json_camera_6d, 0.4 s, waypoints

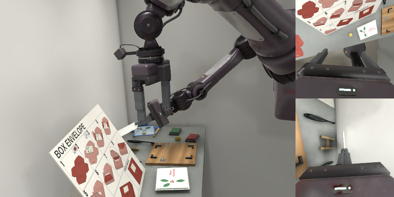R -41 106 1243, -87 47 12, -48 -85 -20, 0. L 18 28 749, 8 97 23, 54 -24 81, 110. Base. Camera 511, -8 -97 -23
{"right": {"position": [-0.041, 0.106, 1.243], "rotation": [-0.012, 0.235, -0.972, -0.485, -0.851, -0.200], "gripper": 0.000}, "left": {"position": [0.018, 0.028, 0.749], "rotation": [-0.840, -0.059, 0.539, 0.537, -0.236, 0.810], "gripper": 0.110}, "base": [0.000, 0.000, 0.000]}

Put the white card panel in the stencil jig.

{"right": {"position": [0.037, 0.083, 1.204], "rotation": [-0.097, 0.240, -0.966, -0.616, -0.777, -0.131], "gripper": 0.003}, "left": {"position": [0.019, 0.028, 0.749], "rotation": [-0.840, -0.059, 0.539, 0.537, -0.235, 0.810], "gripper": 0.110}, "base": [0.000, 0.000, 0.000]}
